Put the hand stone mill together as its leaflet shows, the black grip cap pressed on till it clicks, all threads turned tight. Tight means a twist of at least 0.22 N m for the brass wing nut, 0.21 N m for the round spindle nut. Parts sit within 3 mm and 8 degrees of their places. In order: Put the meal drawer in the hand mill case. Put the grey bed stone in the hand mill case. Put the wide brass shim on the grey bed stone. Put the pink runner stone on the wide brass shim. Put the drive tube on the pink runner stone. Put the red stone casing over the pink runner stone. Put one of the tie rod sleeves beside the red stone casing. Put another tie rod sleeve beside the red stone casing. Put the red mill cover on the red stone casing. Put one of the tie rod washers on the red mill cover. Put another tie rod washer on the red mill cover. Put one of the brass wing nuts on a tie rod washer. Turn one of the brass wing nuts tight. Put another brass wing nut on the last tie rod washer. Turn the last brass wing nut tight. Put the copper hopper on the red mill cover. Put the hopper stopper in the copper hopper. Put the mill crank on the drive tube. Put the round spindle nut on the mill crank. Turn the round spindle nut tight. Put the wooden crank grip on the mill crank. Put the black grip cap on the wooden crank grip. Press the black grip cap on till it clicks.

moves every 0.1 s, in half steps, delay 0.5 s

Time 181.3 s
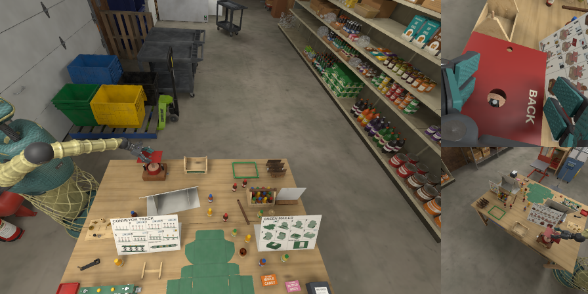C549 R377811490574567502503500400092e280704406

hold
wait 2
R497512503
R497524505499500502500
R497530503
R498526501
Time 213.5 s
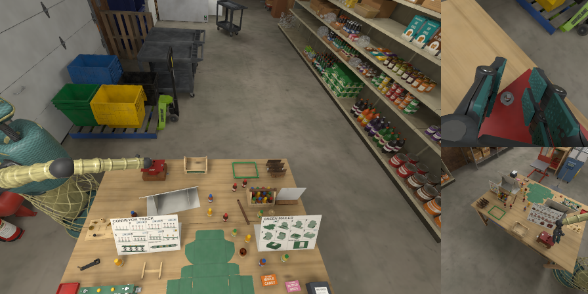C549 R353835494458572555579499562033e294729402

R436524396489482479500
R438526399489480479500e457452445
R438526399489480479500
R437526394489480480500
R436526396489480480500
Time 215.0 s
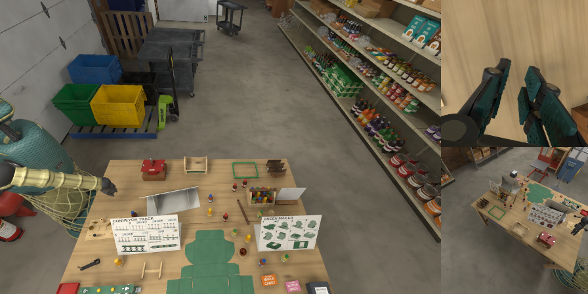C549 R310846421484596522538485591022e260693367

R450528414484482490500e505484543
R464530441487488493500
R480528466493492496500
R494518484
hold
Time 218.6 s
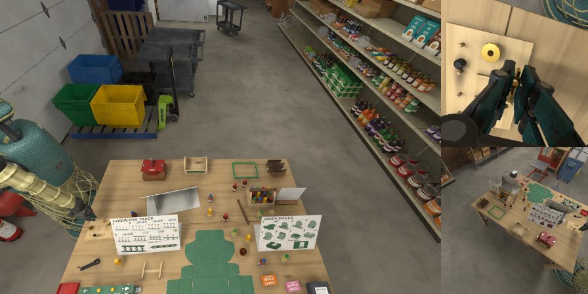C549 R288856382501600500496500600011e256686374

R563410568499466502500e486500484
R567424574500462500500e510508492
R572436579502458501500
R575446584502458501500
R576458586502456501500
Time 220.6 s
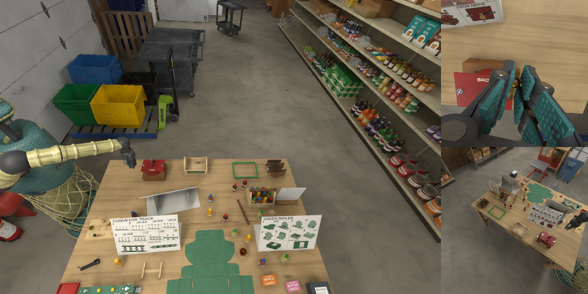C549 R359798464500600500400500507011e275700389

R569568576501460498500e548596583
R558588569501464498500e539598579
R542606551501474496500e532590558
R527612532501484496500e525580538
R513590514e518556519
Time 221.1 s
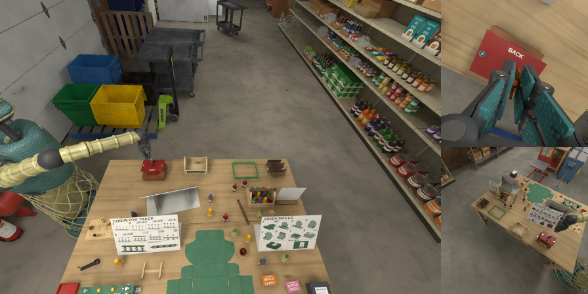C549 R378803485499600500405499470011e288716406

R503562505501498498500e509534504
R500530500
R498512499
hold
R500500500
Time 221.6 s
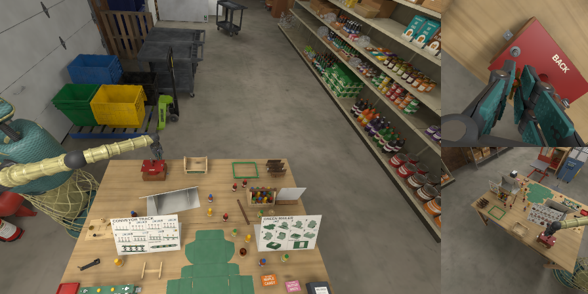C549 R390828499499600500415499447011e299742425

R501500498
R503502495
R507504489
R510504484
R511504482
R510504484
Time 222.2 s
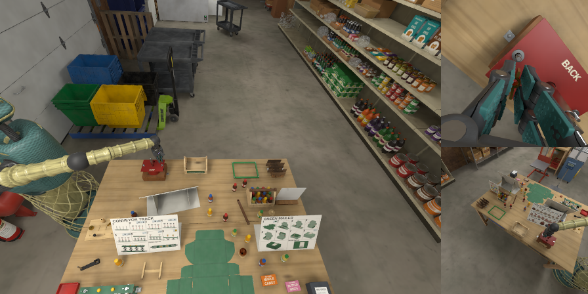C549 R390834499500600500415500447011e300746425

R507504487
R504504491
R503504495
R501506498
R499506502
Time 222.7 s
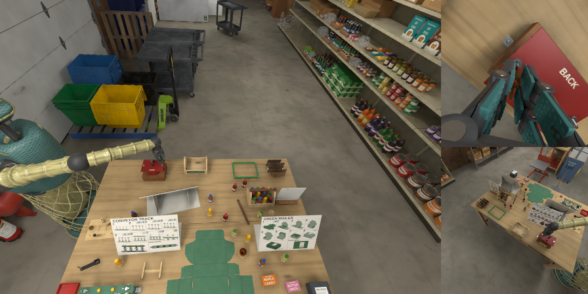C549 R393835496500600501415500447011e301748424

R499506502
R500508500
R500508500
R500506500
R500504500
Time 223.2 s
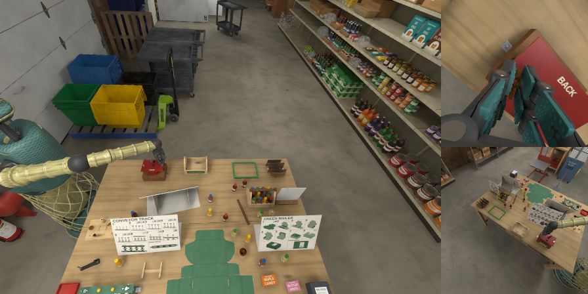C549 R394837494500600500415500447011e301749423

hold
hold
hold
R498504499
R498508499
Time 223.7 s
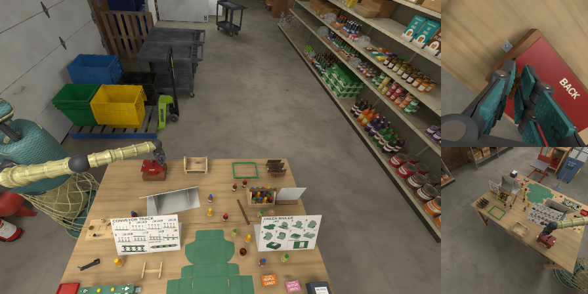C549 R394838494500600500415500447011e301750424

R500510500
R500508500498508499500
R501506498498544499500
R501502498498582499500e496490514
R501502498498600499500
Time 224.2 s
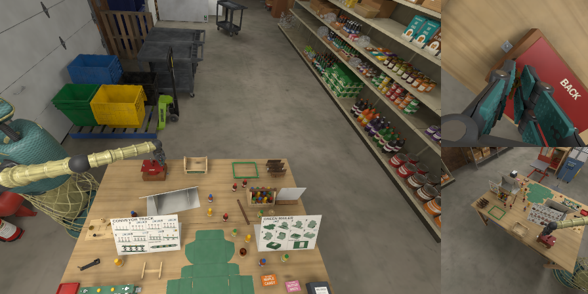C549 R393839494500600500415500447011e301750424

R501502498500598500510
R501502498498564499509
hold
hold
R500496500500500500500
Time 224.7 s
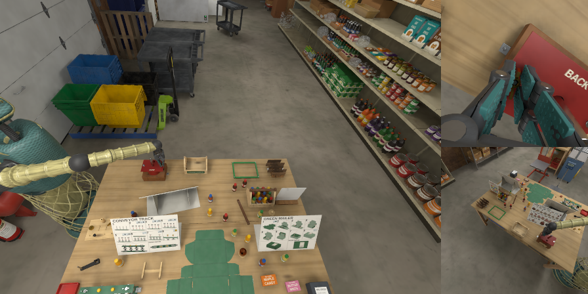C549 R393841494500600500403500476011e301750425

R500478500
R504464501500500500480
R527472507
R547494508
R536516497500500500500
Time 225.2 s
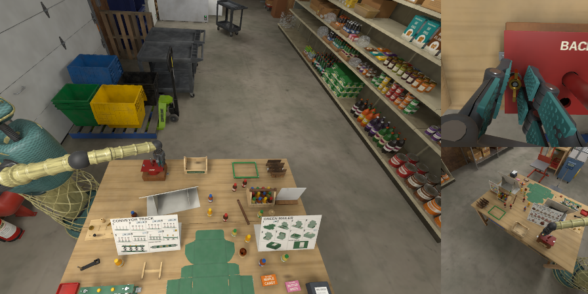C549 R394841494500600500403500523020e300747428

R509524480e506514485
R487514462e502484453
R478502451
R475498460
R470502480
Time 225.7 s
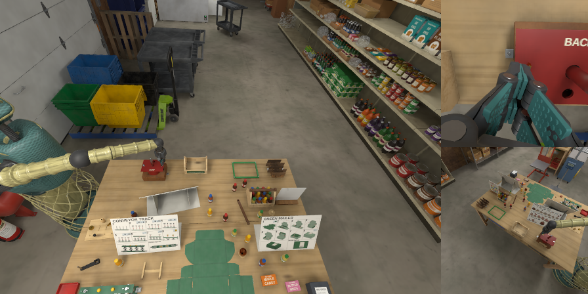C549 R399836495500600500403500523000e300751433

R459500498
R450498509
R456498519
R475498533
R502502565
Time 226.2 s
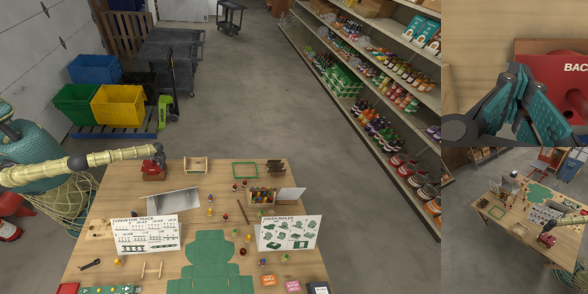C549 R397839486501600500403501523000e300747423

R519502592e507550576
R524502581
R529500539
R541498502
R551500489
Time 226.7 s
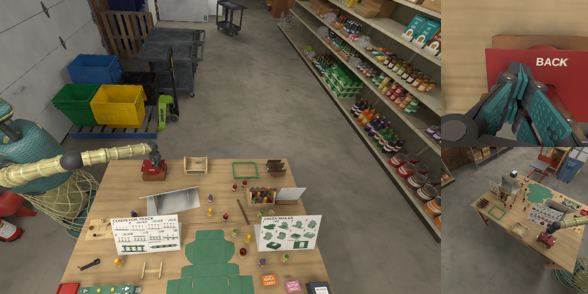C549 R387839490501600500403501523000e298740424

R546502481
R530506471
R500502438
R479496408
R472494418e498444413
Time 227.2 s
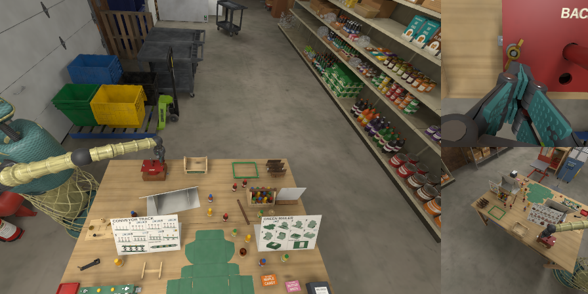C549 R395839502499600500403499523000e300753437

R469498461
R459502499
R449500513
R453498521
R472498521
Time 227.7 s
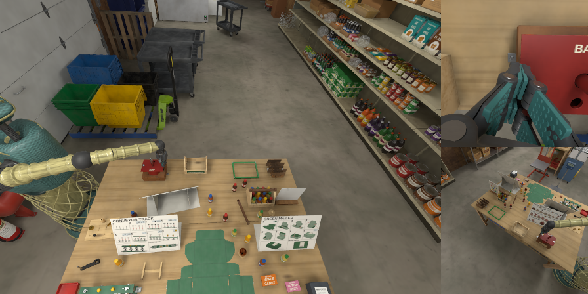C549 R398839490500600500403500523000e301750428

R490502516
R500502508
hold
hold
R512500547
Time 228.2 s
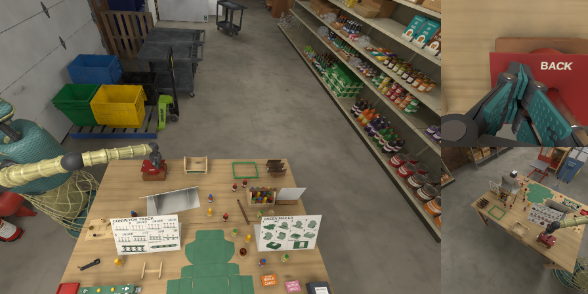C549 R387839488501600500403501523000e298738420

R522500589
R525502585
R529500541
R541498502
R551498487
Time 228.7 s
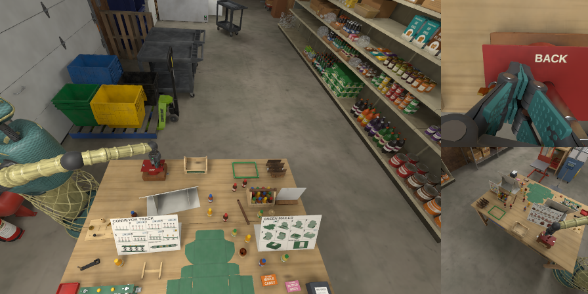C549 R387839490500600500403500523000e298740423

R544500481e509544506
R526506472e507518483
R500502436
R479498406
R472496420
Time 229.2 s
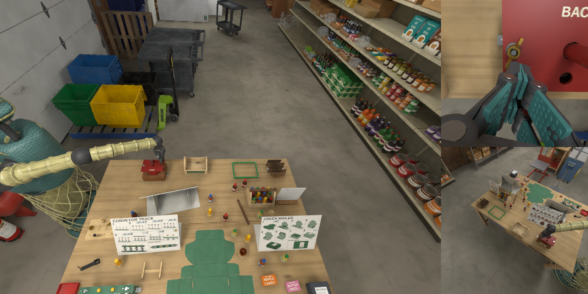C549 R395839502500600500403500523000e300753438

R468498463
R459500498
R449500513
R454500519
R474498528e498496508
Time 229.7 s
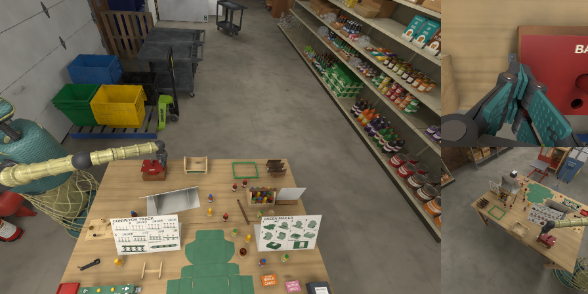C549 R398840490500600500403500523000e301750427

R502500565
R519502594
R524502581
R529500539
R541498502
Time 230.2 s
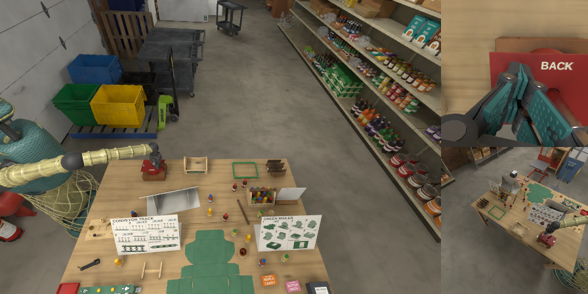C549 R387840488501600500403501523000e298739420

R551500487
R544502481
R528506472
R502504436
R481498406e501444403
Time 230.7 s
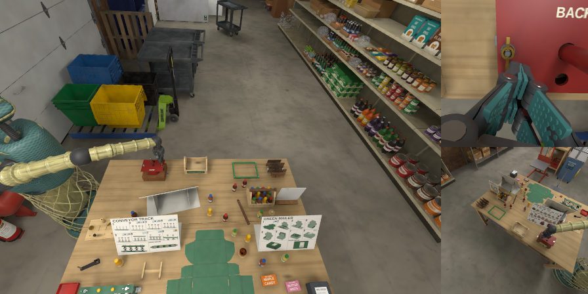C549 R392840503500600499403500523000e299748434

R472494420e498446413
R468498463
R459500499
R449500513
R456498519
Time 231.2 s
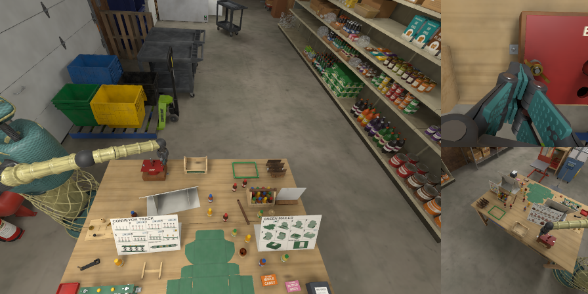C549 R399840493500600500403500523000e301750427

R472498526
R493498542
R505496551499500502536
R509484537
R513476514
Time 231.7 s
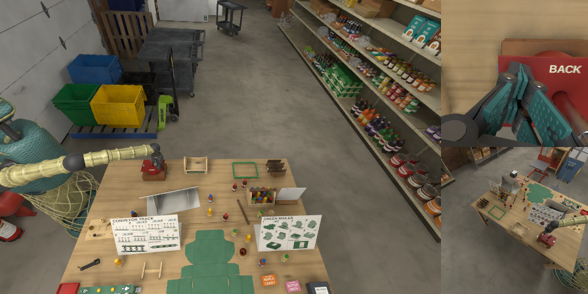C549 R389840487501600500403501523000e298739419

R527480493
R536496489
R526502495
R508500500
R500496500501500498500
